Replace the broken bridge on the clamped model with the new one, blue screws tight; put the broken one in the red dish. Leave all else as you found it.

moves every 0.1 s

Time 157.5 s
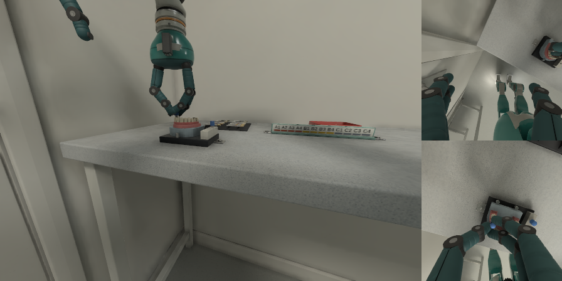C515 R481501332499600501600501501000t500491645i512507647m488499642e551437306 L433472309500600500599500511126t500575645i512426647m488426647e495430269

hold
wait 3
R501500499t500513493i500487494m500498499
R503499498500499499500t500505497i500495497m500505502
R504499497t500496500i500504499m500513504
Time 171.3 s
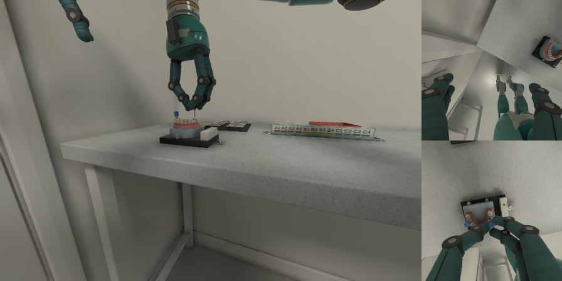C515 R492498328508600501590493456000t500489645i512509646m488503645e558453311 L433473309500600500599500511126t500575645i512426647m488426647e495430269

R499497501
R500498501500499500500
hold
hold
R500500500
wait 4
R499501499
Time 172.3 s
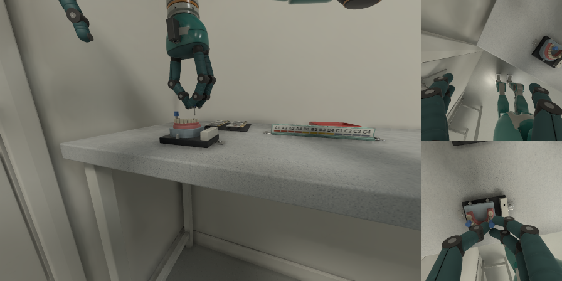C515 R492497328508600501590493457000t500489645i512509646m488503645e558452311 L433473309500600500599500511126t500575645i512426647m488426647e495430269

R499503498
R499505498
R499505499
R500505499
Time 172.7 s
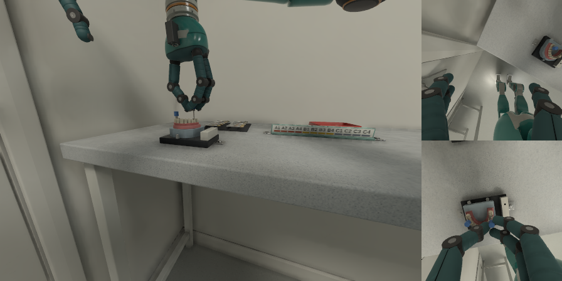C515 R491498327508600501590493457000t500489645i512509646m488503645e558453311 L433473309500600500599500511126t500575645i512426647m488426647e495430269

R500505500
R500505500t500504499i500496499
R500505500
R500505500
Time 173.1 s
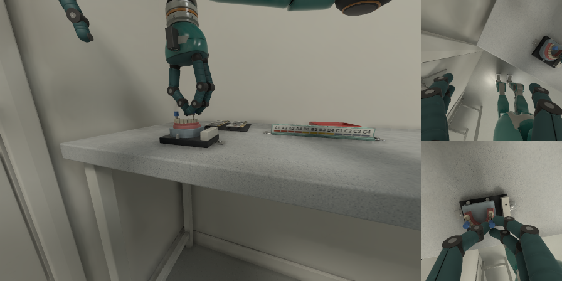C515 R491501327508600501590493457000t500490645i512510646m488503645e558454311 L433473309500600500599500511126t500575645i512426647m488426647e495430269

R500505500
R500504500i500494498
hold
R500500500
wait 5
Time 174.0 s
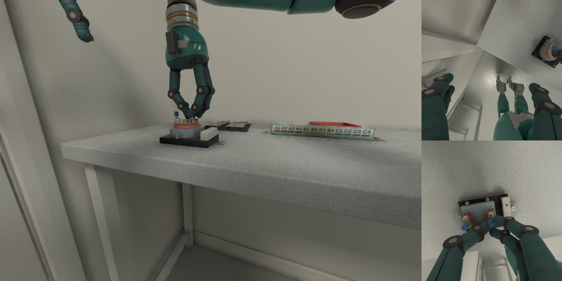C515 R491502327508600501590493457000t500490645i512510647m488503645e558455311 L433473309500600500599500511126t500575645i512426647m488426647e495430269

R499500502500525500500t500502499
R499500503500549500500t500501500i500495499m500501501
R499501504500557500500e499499500
R500501504500558500500t500502499e503495499
